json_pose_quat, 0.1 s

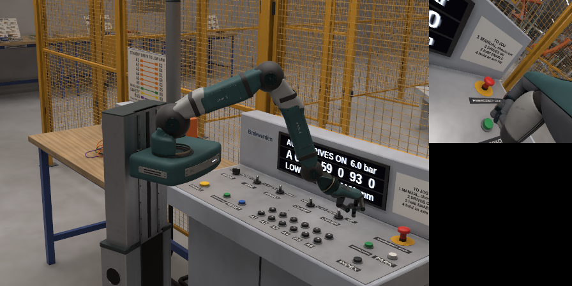R 570 371 1009, 15 23 -96, 87 42 24, 0, tips 21 44 80, 18 45 123, 6 44 74. Base. Camera 1148 -1521 1824, -50 82 -28, 85 52 2
{"arm": {"position": [0.570, 0.371, 1.009], "rotation": [0.004, 0.519, 0.843, 0.141], "gripper": 0.000, "thumb": [0.021, 0.044, 0.080], "index": [0.018, 0.045, 0.123], "middle": [0.006, 0.044, 0.074]}, "base": [0.000, 0.000, 0.000]}

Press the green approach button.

{"arm": {"position": [0.610, 0.356, 1.009], "rotation": [0.010, 0.541, 0.829, 0.144], "index": [0.018, 0.047, 0.124]}}
